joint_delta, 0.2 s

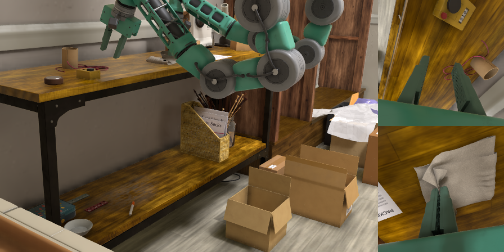R joints -12 14 77 27 120 158 128, 538 -89 795, 0 13 -99, 2 99 13, 2. L joints 10 -22 85 75 126 146 36, 481 301 849, 44 0 -90, 88 21 43, 40. Torso joints 22. Base. Camera -506 1274 1024, 55 -79 -28, -82 -58 3

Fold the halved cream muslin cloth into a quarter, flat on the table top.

R495494505490497483511516 L500503494503500500500500 T501 B500500500
